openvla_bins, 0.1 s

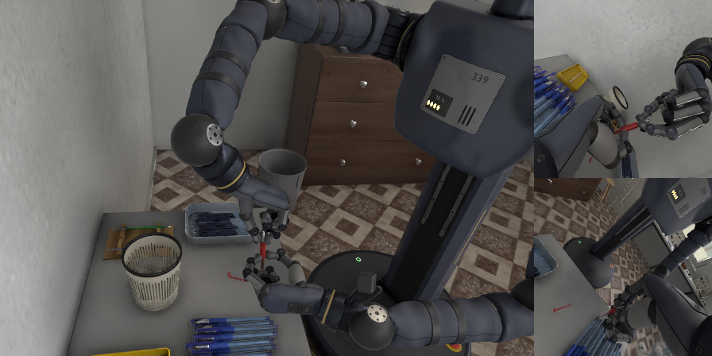R -9 100 658, -1 90 43, 91 -17 37, 1, tips 15 39 124, 24 54 126, 6 54 126, -10 40 63, -21 39 58. L -14 137 683, -47 -61 64, 88 -27 40, 0, tips 18 -35 106, 19 -55 108, 6 -44 64, -10 -42 58, -21 -41 52. Camera 1263, 10 -81 -58

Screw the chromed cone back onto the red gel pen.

128 128 128 126 154 140 1 128 128 128 128 128 128 128 128 128 128 128 128 128 128 128 128 128 128 128 128 128 1 128 128 128 128 128 128 128 128 128 128 128 128 128 128 128
